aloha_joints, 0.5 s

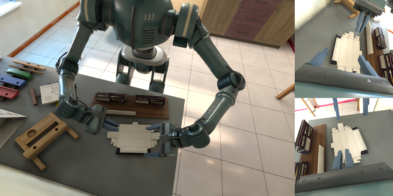R joints 49 16 -45 79 -96 82 -59, 491 20 83, -14 72 -68, 98 19 0, 10. L joints 57 50 -60 84 -68 67 -56, 518 174 96, 5 -74 -67, -97 -19 13, 94. Torso joints 368. Base. Camera 716 186 680, -57 -10 -82, -24 97 6
[1.001, 0.873, -1.055, 1.470, -1.186, 1.173, -0.971, 0.85, 0.851, 0.288, -0.780, 1.380, -1.669, 1.426, -1.030, 0.09, 0.368, 0.000, 0.000, 0.000]

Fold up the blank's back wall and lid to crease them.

[0.949, 0.765, -1.105, 1.413, -1.270, 1.060, -0.955, 0.85, 0.825, 0.208, -0.846, 1.238, -1.713, 1.354, -1.146, 0.09, 0.368, 0.000, 0.000, 0.000]
